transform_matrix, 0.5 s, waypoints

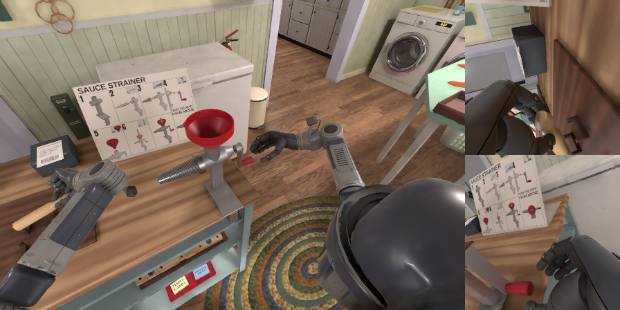R 495 -377 81, 3 88 -47, 100 -4 0, 44, tips 15 17 124, 21 76 125, 4 76 125, -12 77 122, -28 79 109. L 630 218 77, 2 84 -54, -100 3 1, 10, tips 15 -34 124, 24 -60 125, 7 -57 125, -10 -41 57, -22 -41 51. Base. Camera 95 -34 596, 60 -36 -71, -51 -86 0
right matrix: 0.018 0.999 0.031 0.495 0.466 -0.036 0.884 -0.377 0.884 -0.001 -0.467 0.081; gripper: 0.044; thumb: 0.015 0.017 0.124; index: 0.021 0.076 0.125; middle: 0.004 0.076 0.125; ring: -0.012 0.077 0.122; little: -0.028 0.079 0.109
left matrix: -0.029 -0.999 0.020 0.630 -0.542 0.032 0.840 0.218 -0.840 0.013 -0.542 0.077; gripper: 0.010; thumb: 0.015 -0.034 0.124; index: 0.024 -0.060 0.125; middle: 0.007 -0.057 0.125; ring: -0.010 -0.041 0.057; little: -0.022 -0.041 0.051
base: 0.000 0.000 0.000

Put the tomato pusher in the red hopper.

right index: 0.021 0.077 0.125; middle: 0.004 0.077 0.125
left matrix: -0.141 -0.990 -0.017 0.614 -0.670 0.083 0.738 0.164 -0.729 0.116 -0.674 0.182; gripper: 0.000; thumb: 0.017 -0.055 0.116; index: 0.022 -0.049 0.121; middle: 0.006 -0.049 0.120; ring: -0.011 -0.042 0.056; little: -0.021 -0.041 0.052
